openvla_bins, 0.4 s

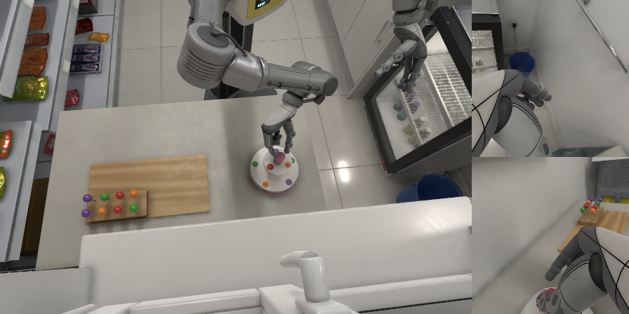R 141 -17 829, 21 85 49, -94 31 -14, 10, tips 15 32 134, 17 70 135, 7 47 80, -11 44 71. L 450 -216 747, -37 86 37, -89 -20 -41, 104, tips 9 10 133, 25 -112 135, 6 -113 135, -11 -113 131. Base. Camera 950, 2 -36 -93

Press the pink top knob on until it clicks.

128 128 130 128 128 128 4 129 131 128 128 123 128 128 128 128 128 128 128 128 128 128 128 128 128 255 128 128 128 128 128 128 128 128 128 128 128 128 128 128 128
